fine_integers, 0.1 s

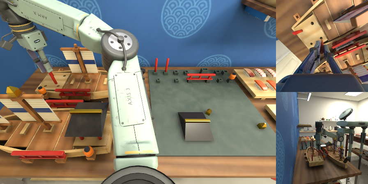R 683 374 174, 0 0 -100, -51 -86 0, 9. Base. Head 0 46. Camera 237 0 491, 70 0 -72, 0 -100 0
68298,37381,17354,-30283,8239,70,896,0,0,0,23,8007

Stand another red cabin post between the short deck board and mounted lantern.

68592,37566,16300,-30242,8155,26,22,1,-3,0,29,8006
